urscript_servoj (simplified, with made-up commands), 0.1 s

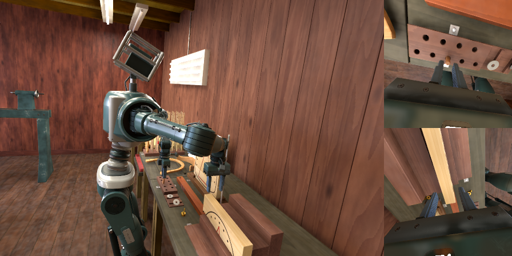R joints 90 68 -107 120 -99 75 -36, 375 -288 213, 1 1 -100, -100 3 -1, 50. L joints 73 45 -124 128 -131 64 -82, 250 169 80, 0 -1 -100, 1 -100 1, 22. Torso joints 472. Base. Camera -55 -1059 653, 35 92 -19, 94 -34 8
right: servoj([1.5663, 1.1888, -1.8649, 2.0928, -1.7248, 1.3015, -0.6209])
right: rq_move(139)
left: servoj([1.2720, 0.7826, -2.1639, 2.2374, -2.2949, 1.1240, -1.4380])
left: rq_move(204)
set_torso([0.472])
set_base([0.000, 0.000, 0.0000])

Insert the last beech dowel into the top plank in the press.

right: servoj([1.5657, 1.1998, -1.8652, 2.0885, -1.7241, 1.3000, -0.6367])
left: servoj([1.2618, 0.7778, -2.1659, 2.2251, -2.3028, 1.1173, -1.4379])
